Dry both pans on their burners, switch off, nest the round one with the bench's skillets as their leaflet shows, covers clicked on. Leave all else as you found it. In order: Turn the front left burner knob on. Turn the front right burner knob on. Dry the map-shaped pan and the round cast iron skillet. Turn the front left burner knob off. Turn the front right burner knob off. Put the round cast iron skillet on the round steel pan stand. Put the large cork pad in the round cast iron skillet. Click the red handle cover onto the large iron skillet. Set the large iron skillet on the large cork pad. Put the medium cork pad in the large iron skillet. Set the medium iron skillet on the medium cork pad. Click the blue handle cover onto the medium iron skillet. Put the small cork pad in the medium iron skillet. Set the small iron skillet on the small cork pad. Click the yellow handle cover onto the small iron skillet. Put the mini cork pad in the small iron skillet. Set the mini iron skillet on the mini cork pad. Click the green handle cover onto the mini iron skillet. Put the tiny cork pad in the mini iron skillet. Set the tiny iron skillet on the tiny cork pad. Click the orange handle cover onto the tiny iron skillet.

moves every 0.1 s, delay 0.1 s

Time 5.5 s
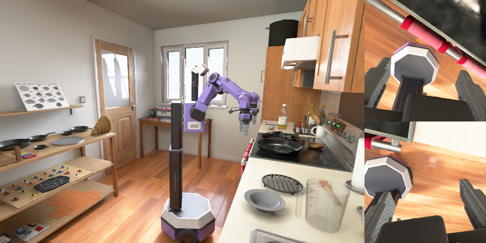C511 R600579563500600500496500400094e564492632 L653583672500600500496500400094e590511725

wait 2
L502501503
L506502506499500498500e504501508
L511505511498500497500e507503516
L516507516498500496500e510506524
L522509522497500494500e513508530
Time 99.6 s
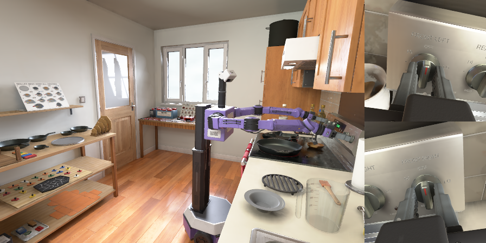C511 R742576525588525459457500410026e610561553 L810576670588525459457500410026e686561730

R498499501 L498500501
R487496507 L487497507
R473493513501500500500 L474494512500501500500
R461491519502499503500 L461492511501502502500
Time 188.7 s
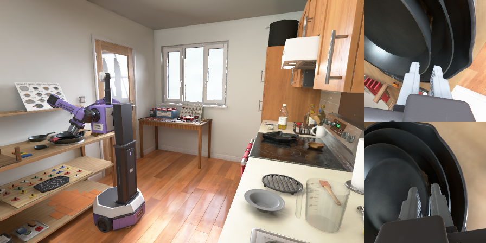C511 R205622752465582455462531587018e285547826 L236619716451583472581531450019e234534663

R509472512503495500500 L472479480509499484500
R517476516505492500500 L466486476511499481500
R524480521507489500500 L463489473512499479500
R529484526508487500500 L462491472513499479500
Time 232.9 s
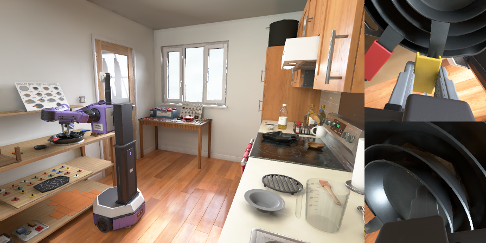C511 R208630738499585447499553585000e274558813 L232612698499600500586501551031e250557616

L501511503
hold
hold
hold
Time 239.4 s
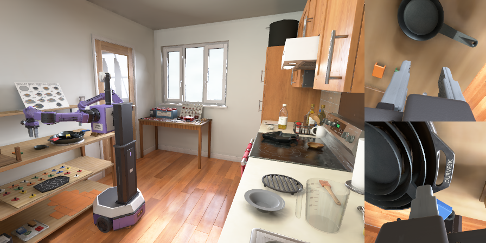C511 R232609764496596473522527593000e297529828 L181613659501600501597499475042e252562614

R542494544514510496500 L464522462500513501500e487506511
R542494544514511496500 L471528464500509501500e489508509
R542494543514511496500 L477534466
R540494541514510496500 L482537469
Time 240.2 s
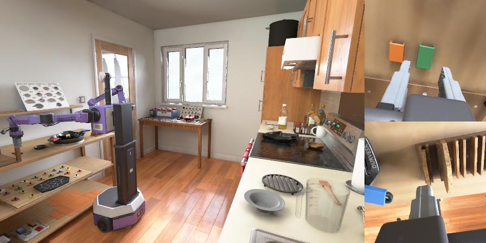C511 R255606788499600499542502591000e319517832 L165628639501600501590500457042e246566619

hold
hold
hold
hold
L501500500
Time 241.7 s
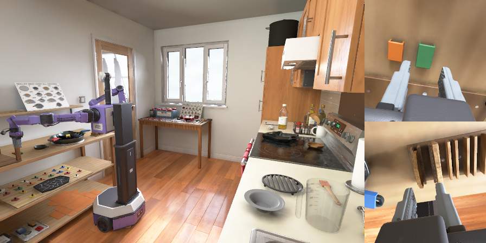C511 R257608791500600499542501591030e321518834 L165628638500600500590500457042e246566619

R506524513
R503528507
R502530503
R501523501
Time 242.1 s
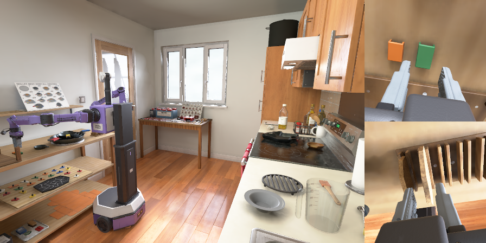C511 R259616796499600498542502591030e322523838 L165628638500600500590500457042e246566619

hold
hold
hold
hold
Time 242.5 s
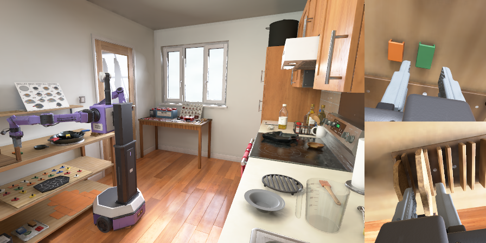C511 R260621796499600499542502591030e320523838 L165628638500600500590500457042e246566619

hold
hold
hold
R499500500
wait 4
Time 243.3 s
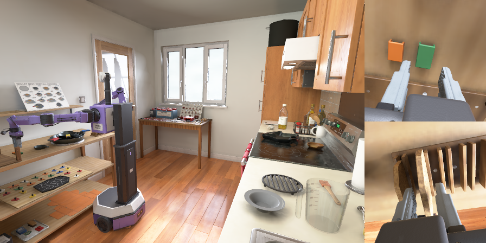C511 R259621796499600499542502591030e320523838 L165628638500600500590500457042e246566619

R500500500500500500470
hold
hold
hold
R500490500
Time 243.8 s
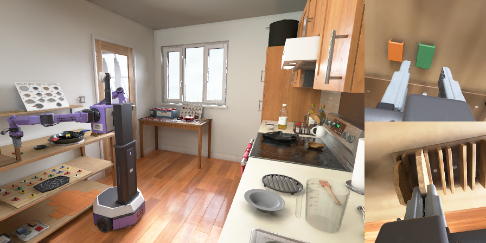C511 R259621796499600499542502591007e320523838 L165628638500600500590500457042e246566619

R500470500e516495501
R500452500e524490500
R500441499499500500500e527488498
R497441495497500501500e523489497
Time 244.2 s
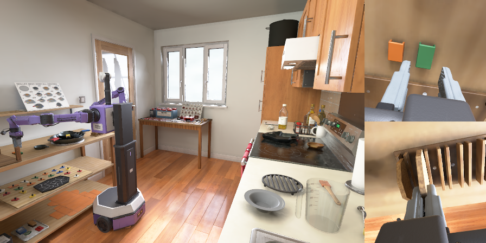C511 R259612797499600499542502591007e326521838 L165628638500600500590500457042e246566619

R492448490494500502500e515492497
R483460482490500504500e505498500
R475474473485500506500e495505503
R468485466481500509500e488511507
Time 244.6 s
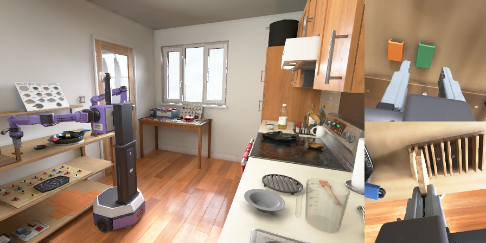C511 R257597794497600494542507590007e329519837 L165628638500600500590500457042e246566619

R464492462479500510500e483515509
R462495461478500511500
R462498460477500511500
R462500459477500511500
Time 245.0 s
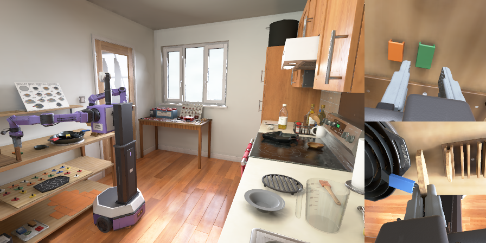C511 R247593783488596474541529587007e324523839 L165628638500600500590500457042e246566619

R463503459477500511500
R466507459478500511500
R469511459479501511500e474527506
R472516458480501510500e472529505
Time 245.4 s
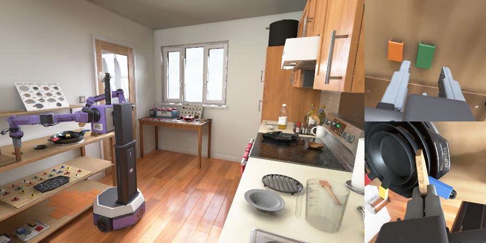C511 R234595769477583450535555576007e314530841 L165628638500600500590500457042e246566619

R475521458481501509500e470532503
R477524457482500509500
R479526457483500509500
R480527457483500508500
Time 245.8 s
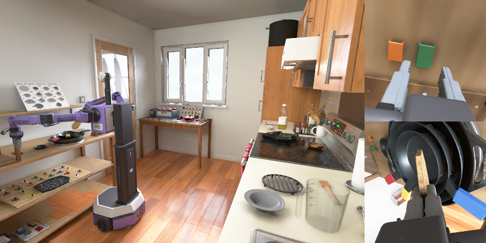C511 R227600757470571436530570564007e307537842 L165628638500600500590500457042e246566619

R480528457484501508500
R481528460485501507500
R484527465489501506500
R487525471492501504500
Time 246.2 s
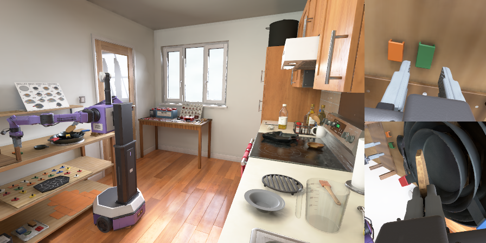C511 R220608744465557425524582551007e297549840 L165628638500600500590500457042e246566619

R490524477
R493522483
R495519489
R498514494
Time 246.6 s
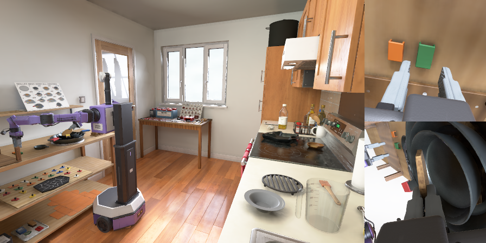C511 R216617735463550422522586545007e289559836 L165628638500600500590500457042e246566619

hold
R500504499
hold
hold
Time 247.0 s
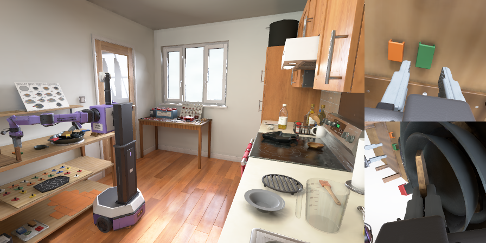C511 R216619734463550422522587545007e288561835 L165628638500600500590500457042e246566619

hold
R500500500500500500521
hold
hold
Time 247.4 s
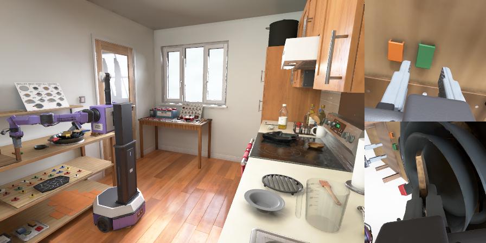C511 R216619734463550422522587545028e288561835 L165628638500600500590500457042e246566619

hold
R501500501501499500500
R504501505507499497500
R507502511512500494500
R508500514515500493500
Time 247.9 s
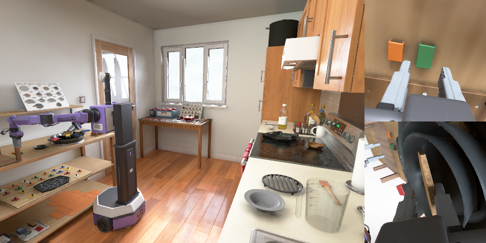C511 R217620735465555424523584550028e288556834 L165628638500600500590500457042e246566619

R508497517514500494500
R508491517e508472497
R507485517e513481505
R508475516502500499500e517485510
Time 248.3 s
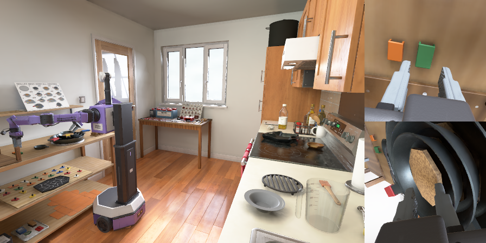C511 R219618740467565431527576559028e289547831 L165628638500600500590500457042e246566619

R507465516e521483512
R508457515e524482513
R508456515e524483512
R506467511e518488509
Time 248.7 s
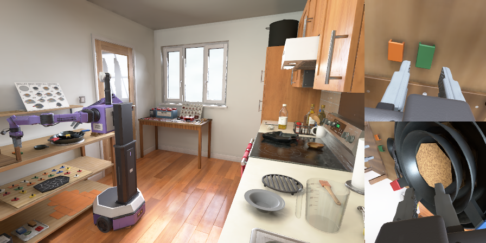C511 R221606745467566432528576559028e297540836 L165628638500600500590500457042e246566619

R504481507e511494505
hold
R500497501
hold
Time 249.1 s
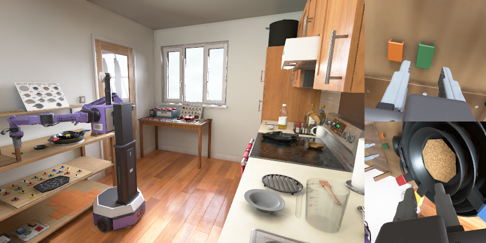C511 R222601747468566432528575560028e300538837 L165628638500600500590500457042e246566619

hold
R495505513502507498497
R489512526503514496500
R485517536505520494500
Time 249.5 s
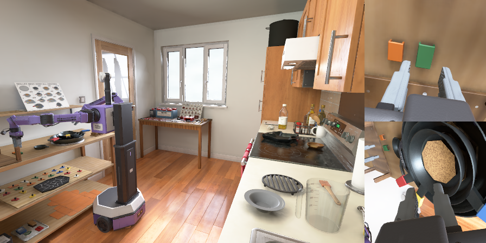C511 R221603750465567434532574559025e300537837 L165628638500600500590500457042e246566619

R483519540505522493500
R483519542506523493500
R483519543506523493500
R483519544506524493500
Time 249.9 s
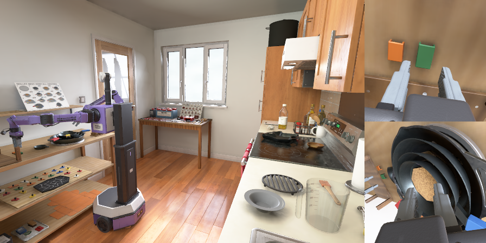C511 R217608761458573446549569554025e302531834 L165628638500600500590500457042e246566619

R483519544506524493500
R484519544506524493500
R484519544506523494500
R484519544506523494500
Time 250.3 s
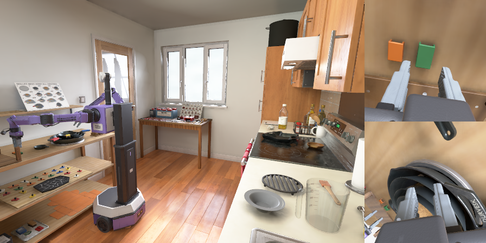C511 R211615776451580464568560541025e300523824 L165628638500600500590500457042e246566619

R485519544506523493500
R484519542506522493500
R483519541506521494500
R479519537505518495500e480507480
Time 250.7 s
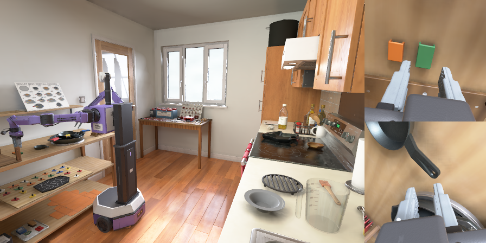C511 R206620788451584479579554529025e297521817 L165628638500600500590500457042e246566619

R476519534504515496500e478514487
R472519530503510497500
R468519526502507498500
R465519522
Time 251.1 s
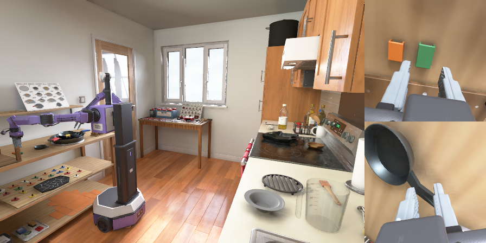C511 R199626798452587490585549518025e290524813 L165628638500600500590500457042e246566618

R464518519
R473513513
R485508508
hold
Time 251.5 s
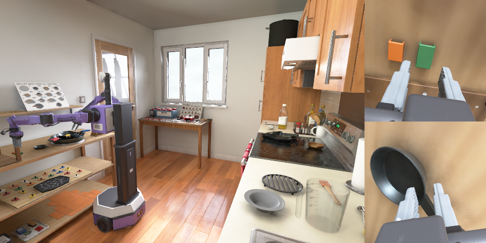C511 R188632804453588491586548516025e283535814 L164628638500600500590500457042e246566618

hold
R500500500
hold
R499501500
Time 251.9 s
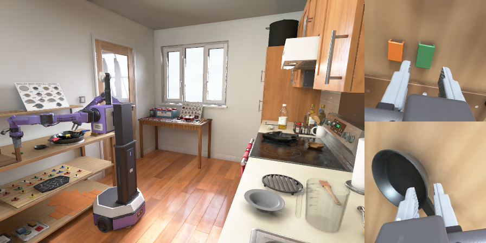C511 R188632804452588491586548516025e283536814 L165628638500600500590500457042e246566619

R497506499500500497500
R495512498501500495500
R493517498501499492500
R491519497502499491500
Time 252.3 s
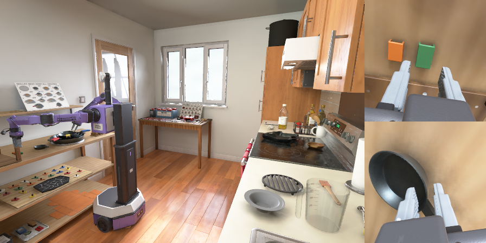C511 R187635804456590492588544517025e280539813 L165628638500600500590500457042e246566619

R491519497502499491500
R491518497502500491500
R494513498
hold
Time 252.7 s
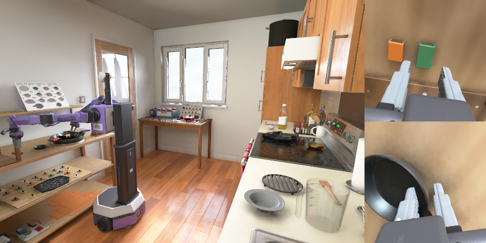C511 R184640803465594493592535518025e276547810 L165628638500600500590500457042e246566619

R499503500
hold
hold
hold
R500500500500500500475 L500500500500500500497
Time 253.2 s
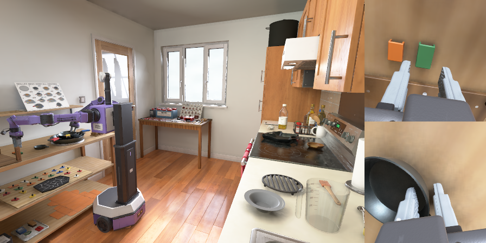C511 R183641803466594494592534518025e275548809 L165628638500600500590500457042e246566619

hold
hold
hold
R500496500 L500504500
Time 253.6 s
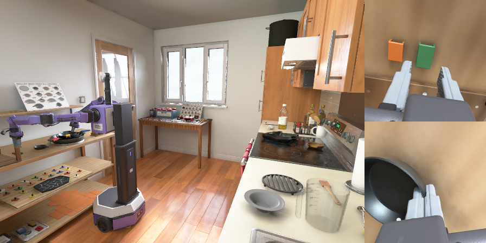C511 R183641803466594494592534518004e275548809 L165628638500600500590500457039e246566619

R501489500 L500511500500499500500
R505482498499499500500 L500519500
R512475495499498501500 L500524500
R519473492499496501500 L501525500500499500500
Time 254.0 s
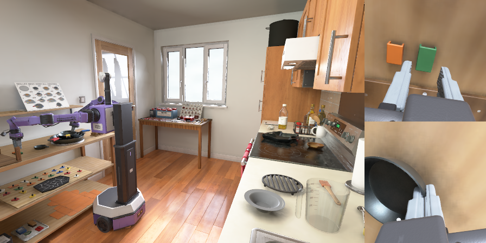C511 R184639803467594494592533518005e275547809 L164632638500600500591500458039e246567619

R526471490500495501500 L501524499
R528471489500495501500e521465508 L501523499
R529471489500495501500 L501521499
R525477490499496501500 L501516500
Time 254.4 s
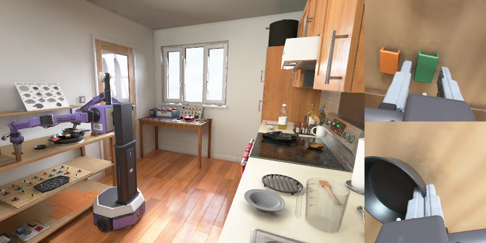C511 R192631800467594492591534523005e280537811 L164640638500600500591500459039e245569620

R517484493 L501510500
hold
R503495498500499500500
L500500500
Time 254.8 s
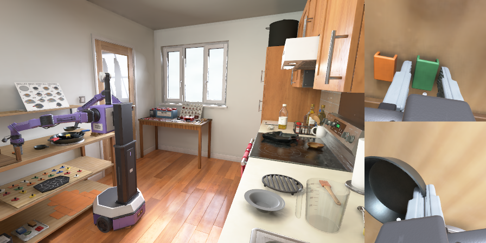C511 R197627798467594491591534525005e285530812 L164643638500600500591500459039e244570620

hold
R501497500499500502500
hold
hold
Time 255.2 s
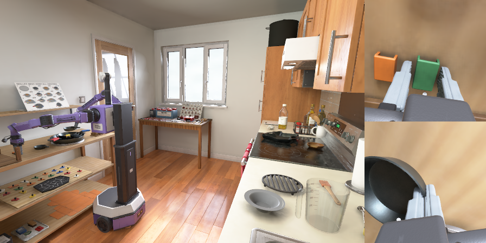C511 R197626798467594491590534526005e285530812 L164643638500600500591500459039e244570620

R501498500
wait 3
R501497499 L501499500
hold
hold
L501499499500500500461
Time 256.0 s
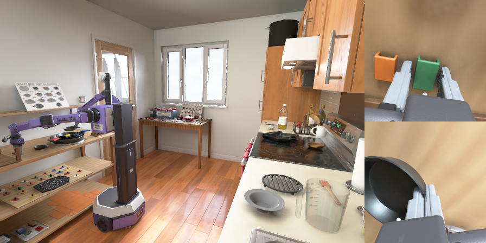C511 R197626798467594491590534526005e286530812 L164643638500600500591500459039e244570620

hold
hold
hold
R505492495499498501500 L501493500
R512483486499496501500 L501481501
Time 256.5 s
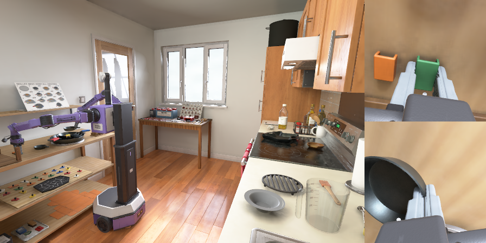C511 R197626798467594491590534526005e286529812 L164643638500600500591500459028e245569620

R519474478500493501500 L502468503500497500500
R523469472500492501500 L504456507500492500500
R525470468500491501500 L507448511500488500500
R525474464499491501500 L508444515500484500500e506487495
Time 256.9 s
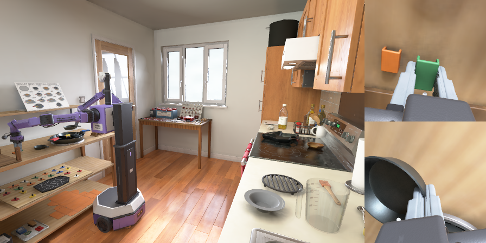C511 R201621793468594489589534531005e289524811 L165635639500600500592500461028e245567619

R523480460499490501500 L510445517500482499500e506488496
R522487456499490501500 L512450517500480499500e506490496
R521492453500489501500 L515458516500479499500
R520496450500489500500 L517467516500478500500
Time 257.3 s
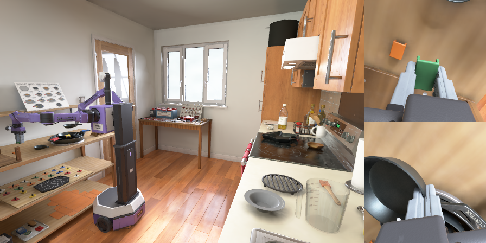C511 R208614781469594485585535540005e294518809 L167619644500600500598500479028e247563617

R520497448500489500500e499494485 L519475515500478500500
R520498448499489500500e499496485 L521482515500478499500
R519497448499489501500e499496484 L522487514500478499500
R520498449499489501500 L524491514500478499500
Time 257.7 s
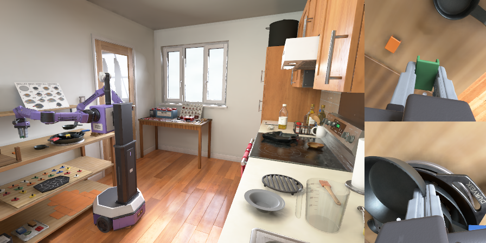C511 R214614765471594482580534550005e294515803 L173610648500600500600500502028e250561615

R519498449499489501500 L524494513500478500500
R519498449499489501500 L525497512500477500500
R517502454499490501500 L525498512500477500500
R514508462499492501500 L526499512500477499500
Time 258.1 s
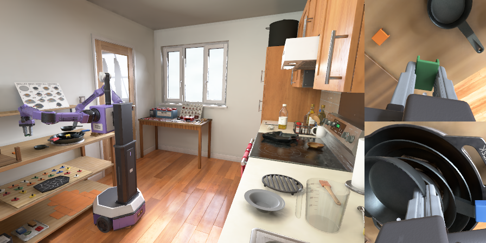C511 R220614749473594479573534559005e294514797 L180607653500600500597500526028e253561612

R510516474499494501500 L525499513500478499500
R506523485 L525499513500478499500
R503525493 L525499513500478500500
R502523498 L525500513500477500500
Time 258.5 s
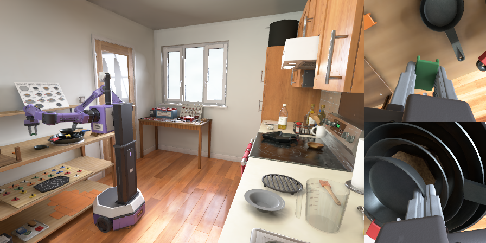C511 R224618739474594477568534565005e291515791 L188607656500600500587500549028e257562610

R501517500 L526500512500477500500
R501512500 L526499512500477499500
R501507500499500500500 L522499510500481499500
L514499507
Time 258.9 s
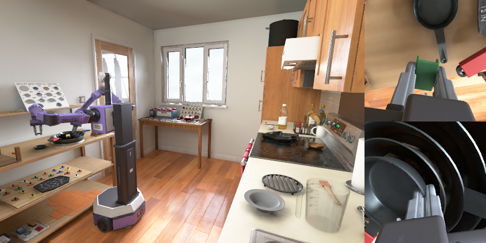C511 R224626738475594477568534565005e288518788 L196607661500600500570500571028e261564607

hold
L503500502500498500500
hold
hold
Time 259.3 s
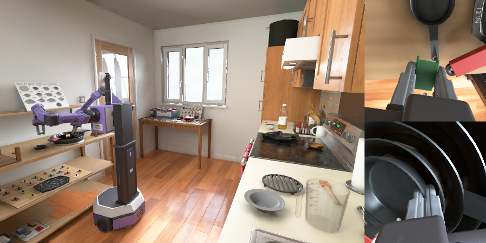C511 R224626738475594476568535565005e288519789 L199607662501600500565500576028e261564607

hold
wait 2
R500500500500500500510
R500500500500500500507
hold
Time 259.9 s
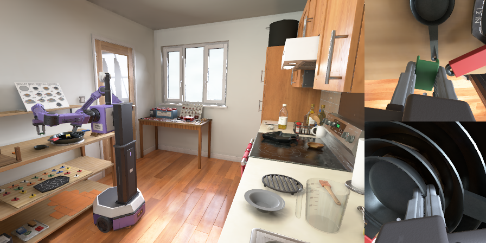C511 R224626738475594476568535565015e288519788 L199607662500600500565500576028e261564607

L500500500
R502495502 L504500505500496500500
R505485504 L513500513500490500500
R507473506 L521499522500484500500
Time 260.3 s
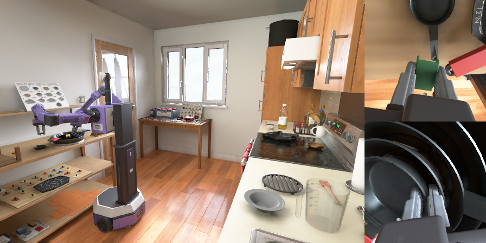C511 R224626738475594477568534565012e288519789 L199607662500600500564500577028e261564607

R508464507e518485517 L527499527500481500500
R503462503499499498500 L529499529500479500500
R495464498496499494500 L529499530500479500500
R484472491493497490500 L529500530501479500500
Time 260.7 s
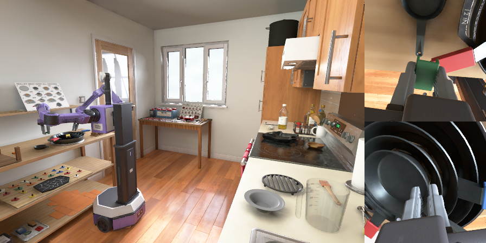C511 R226615740475594476568534565012e293514795 L208607670500600500546500589028e261564607

R475481485489496486500 L529500529501479499500
R470489482487495483500 L529500529501478499500
R467493480485495481500 L529500529500478499500
R467496480485495481500 L529500529500478500500
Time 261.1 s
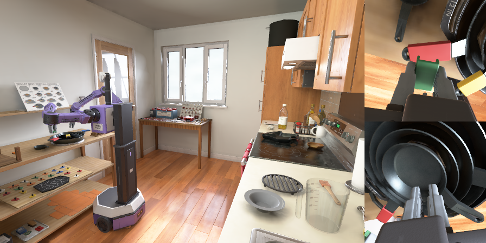C511 R218609735491593465570531564012e284526800 L217607680500600500524500597028e259562608

R468499481485495482500 L529500529500478500500e488492510
R474507484488496486500 L529499529500478500500e487492510
R481518488491497490500 L529499529500478499500
R489522493 L525500525501482499500
